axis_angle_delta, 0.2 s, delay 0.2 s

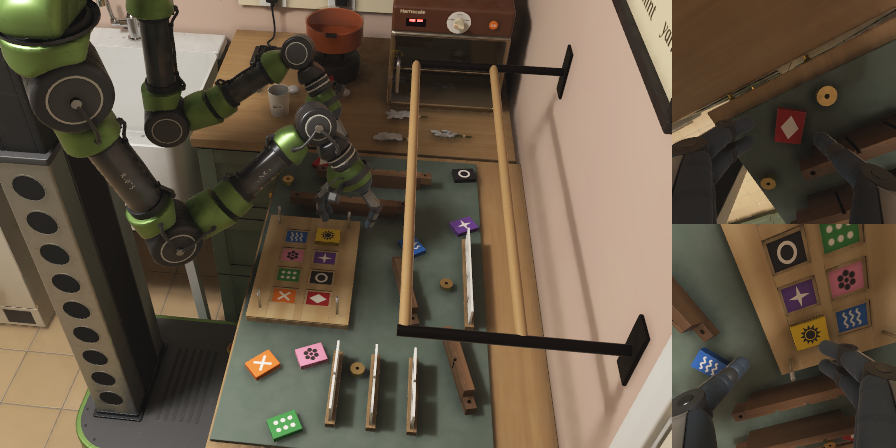R 492 -12 92, -1 1 -100, -97 23 1, 76, tips 0 -47 145, 12 46 147, -12 46 147. L 406 267 67, -1 1 -100, 86 -51 -1, 64, tips 0 41 145, 12 -40 146, -12 -40 146. Base. Camera 575 -1070 1091, -7 72 -69, 99 11 1

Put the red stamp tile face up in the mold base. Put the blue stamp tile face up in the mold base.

right position: 8.7 0.2 -0.3; rotation: -0.01 -0.03 -1.00 27.4; gripper: 7.6; thumb: 0.0 0.0 0.0; index: 0.0 0.0 0.0; middle: 0.0 0.0 0.0
left position: 0.3 -1.0 -1.7; rotation: -0.41 -0.12 -0.90 1.0; gripper: 6.5; thumb: 0.0 0.0 0.0; index: 0.0 -0.1 0.0; middle: 0.0 -0.1 0.0
base: 0.0 0.0 0.0
